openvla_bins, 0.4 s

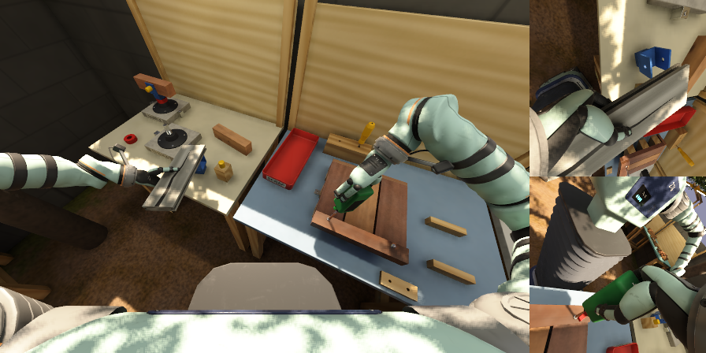R 209 44 429, 0 57 82, -89 37 -26, 34, tips 24 16 104, 15 63 105, 2 61 104. L -285 -12 581, 93 -29 23, 1 -61 -79, 15, tips 14 -25 104, 17 -53 105, 4 -52 105. Base. Head 0 52. Camera 1456, 0 -58 -81

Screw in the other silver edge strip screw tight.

128 127 127 128 125 125 63 125 128 128 128 128 128 128 128 128 128 128 128 128 128 128 0 128 128 128 128 128 128 128 128 128 128 128 128 128 128
